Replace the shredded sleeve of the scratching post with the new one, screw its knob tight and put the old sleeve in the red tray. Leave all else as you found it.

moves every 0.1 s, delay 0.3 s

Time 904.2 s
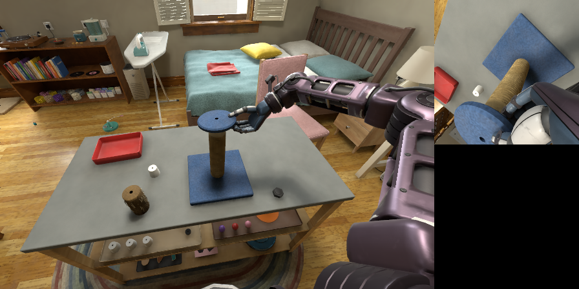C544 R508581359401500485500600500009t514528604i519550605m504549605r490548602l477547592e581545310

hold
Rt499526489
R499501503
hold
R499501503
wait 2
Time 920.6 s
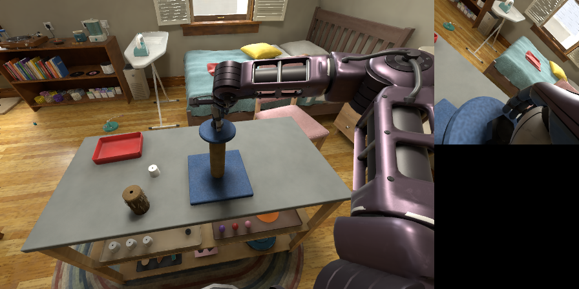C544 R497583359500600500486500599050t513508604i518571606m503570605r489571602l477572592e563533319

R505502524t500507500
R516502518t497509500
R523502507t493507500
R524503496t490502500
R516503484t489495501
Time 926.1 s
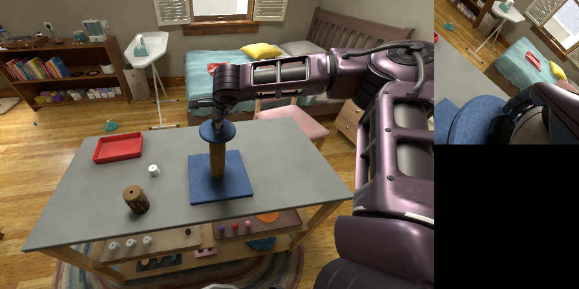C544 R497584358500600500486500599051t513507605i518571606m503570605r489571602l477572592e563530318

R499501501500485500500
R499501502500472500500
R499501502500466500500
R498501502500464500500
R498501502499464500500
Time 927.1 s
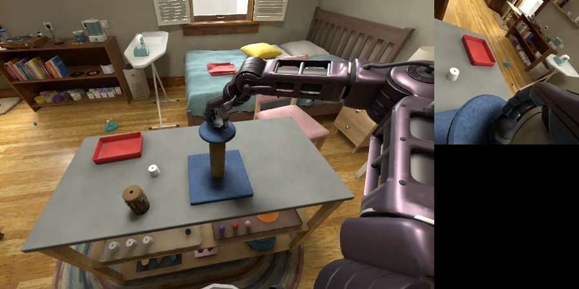C544 R497585358500600500423500564050t513508604i518571606m503570605r489571602l477572592e572537315

Rt500507500i500495500m500494500r500494500l500495500
Rt500513500i500489500m500488500r500488500l500489500
Ri500489500m500488500r500488500l500490500
Rt500511500i500488500m500489500r500489500l500490499
Rt500499500i500498500m500499500r500494500l500496500
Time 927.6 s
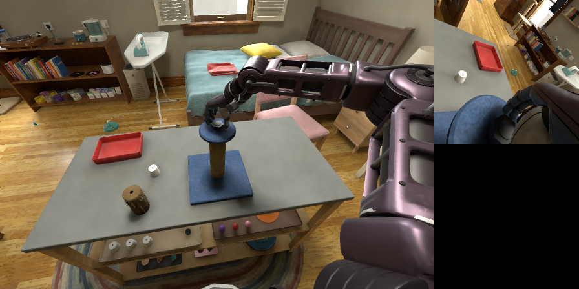C544 R497585358500600500419500558047t513509604i518570606m503569605r489569602l477571592e572538315

Rt501512497i500493498m500496498l500496500
Rt502526492i499487496m500493497
Rt503535486i499482494m500490496
Rt503533487i499481494m501489496
Rt504534486i500479493m501487495r500498500l500497500
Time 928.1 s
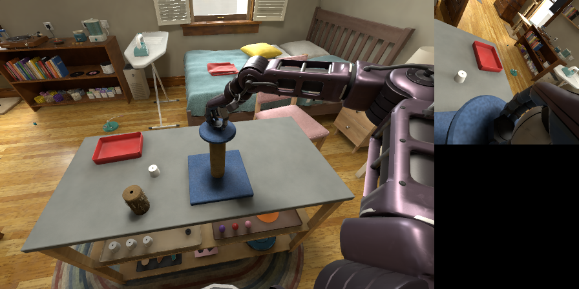C544 R497584358500600500419500558031t513517605i518560606m503561606r489555602l477558592e572538315

hold
hold
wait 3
R497501503e510494492
hold
hold
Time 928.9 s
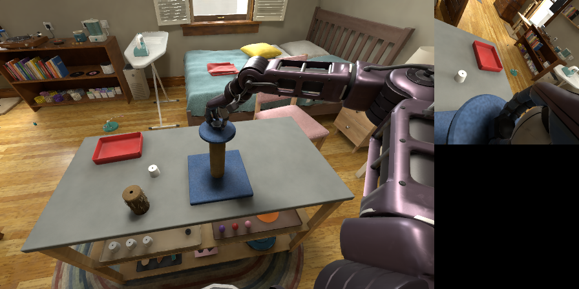C544 R497585358500600500419500559028t513519604i519560606m504561605r489553602l477554592e572538315

hold
R498501503500508500500
R498501503500515500500
R498501503500518500500
R498501503500520500500
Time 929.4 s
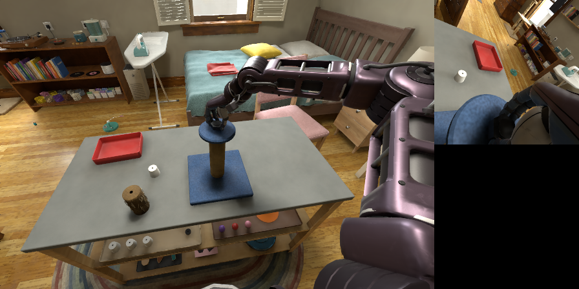C544 R497585358500600500419500559028t513519604i519560605m504560605r489553602l477554592e571537315

R498501503500520500500
R499501503500520500500t508535486i498481494
R499501503500520500500
R499501503500519500500t510535486m499486496
R499501503500519500500e499489497
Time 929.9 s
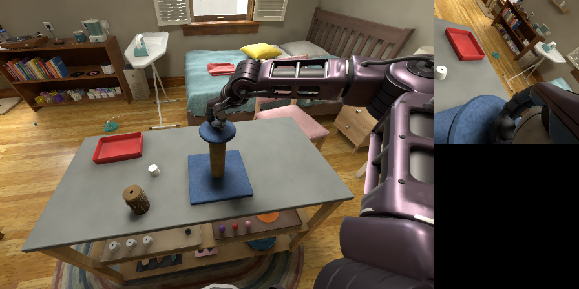C544 R497585358500600500441500581028t509519604i519559605m504561605r489553602l477554592e570534316

R499501503500520500500
R499501503500520500500t511535485m500485495
R499501503500519499500
R499501503500514499500
R499501503499510500500
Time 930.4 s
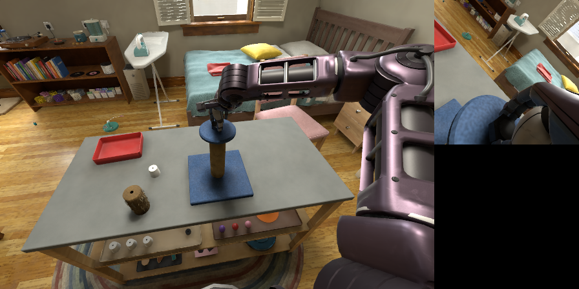C544 R497585358500600500473500596029t509519604i519559605m504562606r489553602l477554592e565531317

R500501502499508500500e502490495
R500501502500507500500t514536485
R499501502500498500500e511500495
Rt515536484i497482494
R498501502
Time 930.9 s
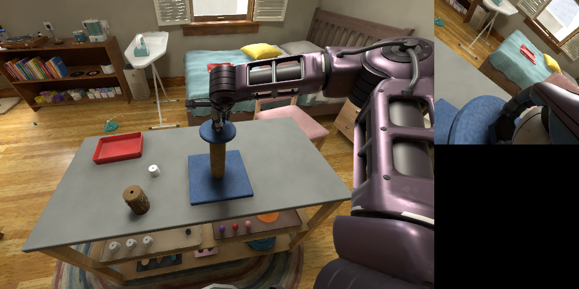C544 R497585358500600500496500600029t508519604i519558605m505562606r489553602l477554592e561529318

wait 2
Rt508521494i498489497m500493498
R497500502t501502500i500499500m500499500
Rt500498500i500502500m500502500r500502500l500502500
R497498501t501497500i500504500m500504500r500505500l500505500
R496487500t502492499i500509499m501509499r500514500l500514500e507482490
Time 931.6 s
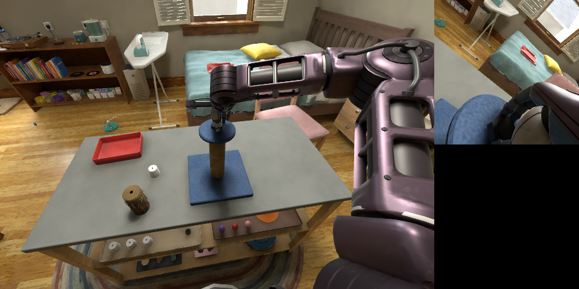C544 R497585358500600500493500600028t511518604i519559606m503560606r489553602l477554592e561530319

R494478499499499502500t503480499i500519500m501522499r500521500l499522499e507476487
R483477492498498507500t502477499i499522500m501523499r500527500l500523496
R472482486497497513500t501485500m500514500r500518499l501516495
R465491482496496517500r500511499l501508496
R463500481496495518500
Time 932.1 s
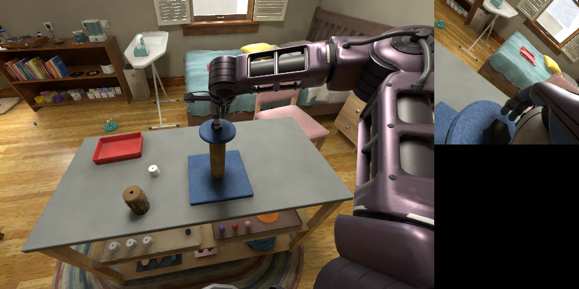C544 R496579358498600500493500600050t512508604i519570606m503572606r489566603l476568593e561525317

R464507481496495519500t500501500m500499500
R465513481496495519500
R465519482496495519500
R466525483496495519500
R467532484496495519500
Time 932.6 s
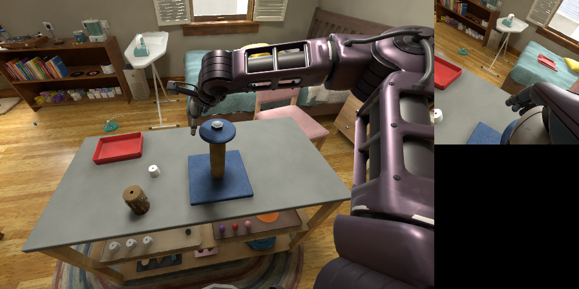C544 R478575347469595493485503599080t513493604i518585605m503586606r489586602l477582589e560527318

R468538484496495519500
R471545485496495518500
R474550487497495517500
R476553489497496516500
R478553490497497514500e501575489
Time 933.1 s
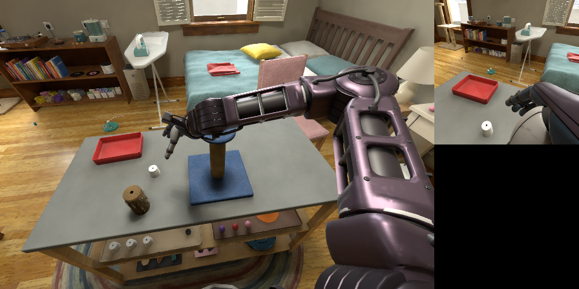C544 R460589337440578482475503597079t512493604i518585605m503585605r489586602l477582589e557544324

R477550490498497511500e499582479
R477544491499498507500e494580471
R478534493499500504500e491562472
R480524495e490542478
R487513498e495523486
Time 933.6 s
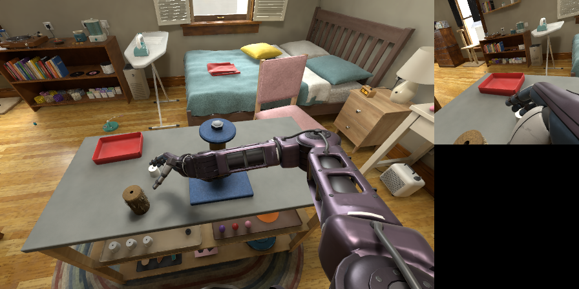C544 R446616329423558472466500594079t512493604i518585605m503585605r489586602l477582589e552588318

R495507500e502510493
hold
hold
hold
hold
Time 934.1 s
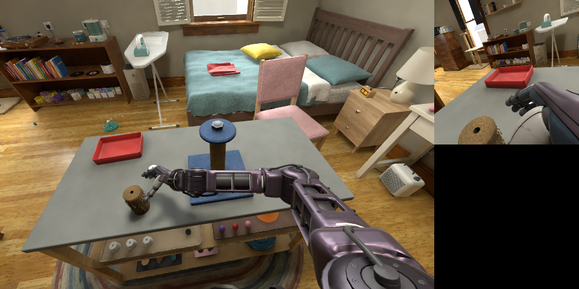C544 R440623327422556472467500594079t512493604i518585605m503585605r489586602l477582589e548598313

hold
R498503501
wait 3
R491507498e498513490
R484512496e491523484
R481515495e487527481
R481515494e486527479
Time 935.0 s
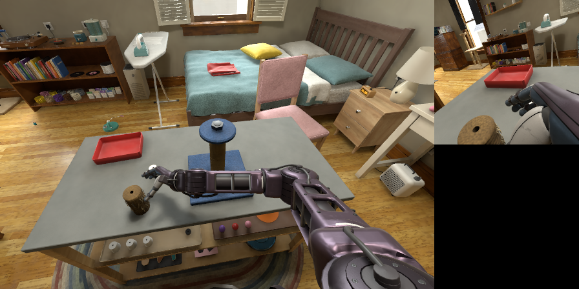C544 R439624327422556473467500594079t512493604i518585605m503585605r489586602l477582589e546600312

R482514495e487524478
R484512496e488521479
R490508498
R496505500
R498503501
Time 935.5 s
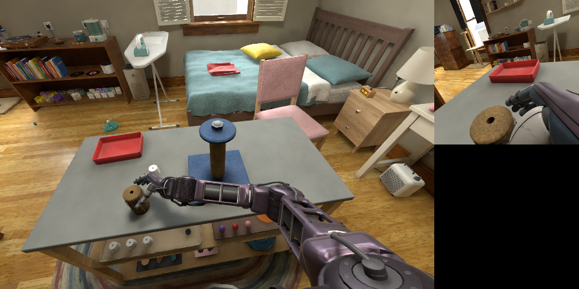C544 R431629324422556472467500594079t512493604i518585605m503585605r489586602l477582589e539609305

hold
Rt500507501i500496500m500496500r500495500l500495502
hold
Rt500506500i500496500m500495500r500495500l499495502
Rt500503500i500496500m500495500r500495500l499495501
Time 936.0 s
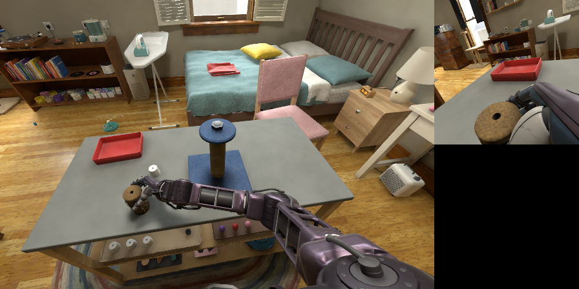C544 R429631323422556472467500594077t513495604i518584606m503584605r489585602l477581589e536612303

Rt500503500i500496500m500495500r500495500l499496500
Rt500504500i500496500m500495500r500495500l500498499
Ri500497500m500495500r500495500
Rt500503500i500496500m500495500r500495500
Rt500504500i500496500m500495500r500495500l499497499
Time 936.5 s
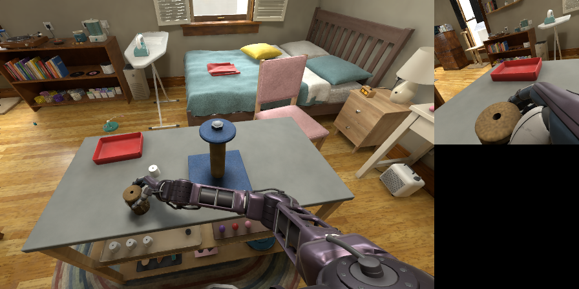C544 R429631323422556472467500594062t513502605i518577606m503576605r489576602l477570593e536612303

Ri500496500m500495500r500495500l500495500
Rt500504500i500496500m500501500r500495500l500494500
Rt500499500i500501500m500499500r500497500l500497501
Rt500504500i500499500m500498500r500499500l500503500
Rt500510500i500497500m500497500
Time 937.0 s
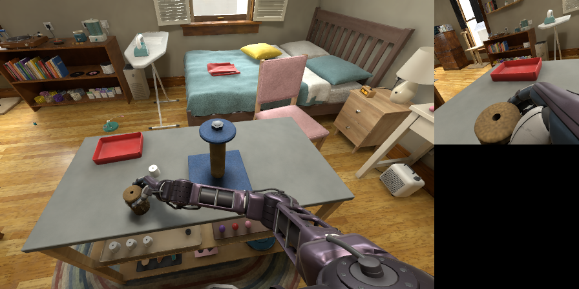C544 R429631323422556472467500594054t513505605i518572606m503571606r489570602l477566591e536612303

Rt500512499i500495499m500497499r500498500
Ri500495500m500497499
Rt500511499i500494500m500495499l500499500
Rm500494499
Rr500497500
